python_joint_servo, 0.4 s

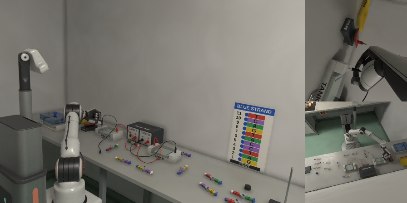R joints -51 48 62 -95 50 12, 753 518 89, 74 -52 -44, 58 82 0, 0, tips 25 53 154, 26 80 156, 9 64 89, -14 61 79, -31 60 72. Torso joints 318. Base. Camera -588 -926 720, 80 56 -21, 59 -81 7
arm.servo_j([-0.889, 0.842, 1.090, -1.661, 0.873, 0.218])
arm.gripper.move(0.000)
arm.move_thumb(0.025, 0.053, 0.154)
arm.move_index(0.026, 0.080, 0.156)
arm.move_middle(0.009, 0.064, 0.089)
arm.move_ring(-0.014, 0.061, 0.079)
arm.move_little(-0.031, 0.060, 0.072)
torso.move(0.318)
base.move(0.000, 0.000, 0.000)

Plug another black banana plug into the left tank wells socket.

arm.servo_j([-0.887, 0.841, 1.079, -1.650, 0.873, 0.201])
arm.move_thumb(0.026, 0.064, 0.149)
arm.move_index(0.028, 0.069, 0.151)
arm.move_ring(-0.014, 0.062, 0.079)
